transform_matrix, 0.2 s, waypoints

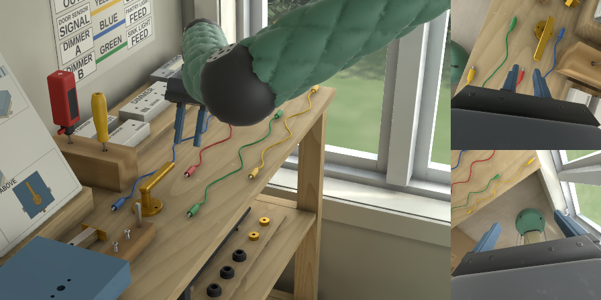R 638 -68 340, 0 0 -100, 0 -100 0, 110. L 717 399 85, -21 49 -85, 89 45 3, 30. Camera -252 1356 795, 59 -65 -48, -75 -66 -2
right matrix: 1.000 -0.002 -0.003 0.638 -0.002 -1.000 -0.001 -0.068 -0.003 0.001 -1.000 0.340; gripper: 0.110
left matrix: -0.394 0.895 -0.210 0.717 0.751 0.445 0.488 0.399 0.530 0.034 -0.847 0.085; gripper: 0.030

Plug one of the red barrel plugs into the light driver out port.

right matrix: 1.000 -0.002 -0.001 0.638 -0.002 -1.000 0.000 -0.068 -0.001 0.000 -1.000 0.341
left matrix: -0.288 0.937 -0.196 0.719 0.767 0.348 0.538 0.389 0.573 0.005 -0.820 0.058
